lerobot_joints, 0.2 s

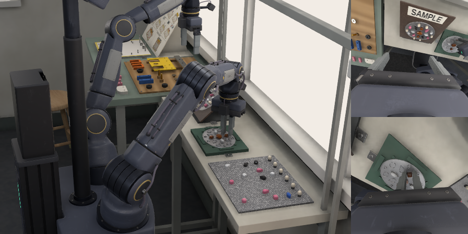R joints -30 50 9 66 -24 78 7, 513 57 30, -1 0 -100, 60 -80 0, 16. L joints -2 24 -3 42 -21 112 -9, 491 351 259, 0 0 -100, 0 -100 0, 110. Torso joints 378. Base. Camera -297 -1476 857, 34 85 -41, 93 -37 1
{"right_j1.pos": -29.7, "right_j2.pos": 50.0, "right_j3.pos": 9.2, "right_j4.pos": 65.8, "right_j5.pos": -23.8, "right_j6.pos": 78.2, "right_j7.pos": 7.1, "right_grip.pos": 14, "left_j1.pos": -1.6, "left_j2.pos": 23.7, "left_j3.pos": -2.8, "left_j4.pos": 41.8, "left_j5.pos": -20.5, "left_j6.pos": 112.4, "left_j7.pos": -9.3, "left_grip.pos": 100, "t1.pos": 378.1, "forward.pos": 0.0, "left.pos": 0.0, "turn_left.pos": 0.0}

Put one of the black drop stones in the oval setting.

{"right_j1.pos": -29.9, "right_j2.pos": 47.6, "right_j3.pos": 8.8, "right_j4.pos": 65.6, "right_j5.pos": -23.3, "right_j6.pos": 80.1, "right_j7.pos": 8.3, "right_grip.pos": 23, "left_j1.pos": -1.6, "left_j2.pos": 23.7, "left_j3.pos": -2.8, "left_j4.pos": 41.9, "left_j5.pos": -20.5, "left_j6.pos": 112.3, "left_j7.pos": -9.3, "left_grip.pos": 100, "t1.pos": 378.1, "forward.pos": 0.1, "left.pos": 0.0, "turn_left.pos": 0.0}
